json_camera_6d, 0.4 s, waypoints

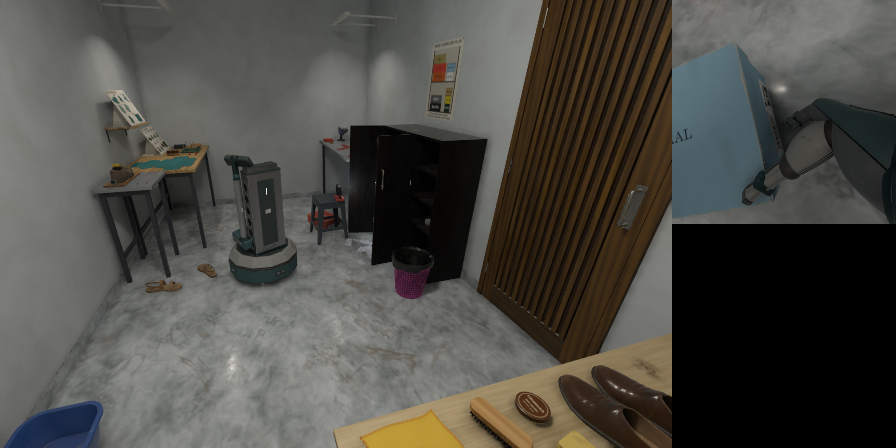R -687 95 3221, -54 25 80, 71 65 28, 96, tips 25 -19 120, 21 99 126, 4 103 125. Base. Camera 1460, 0 -91 -41
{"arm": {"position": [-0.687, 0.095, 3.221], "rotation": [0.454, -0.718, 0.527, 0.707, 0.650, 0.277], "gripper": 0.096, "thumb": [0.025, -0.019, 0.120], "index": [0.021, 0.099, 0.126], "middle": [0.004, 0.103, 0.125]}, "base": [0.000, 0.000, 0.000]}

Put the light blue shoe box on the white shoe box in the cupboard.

{"arm": {"position": [-0.696, 0.101, 3.216], "rotation": [0.423, -0.717, 0.554, 0.714, 0.640, 0.283], "gripper": 0.095, "thumb": [0.008, 0.000, 0.125], "index": [0.021, 0.106, 0.124], "middle": [0.004, 0.107, 0.125]}, "base": [0.000, 0.000, 0.001]}
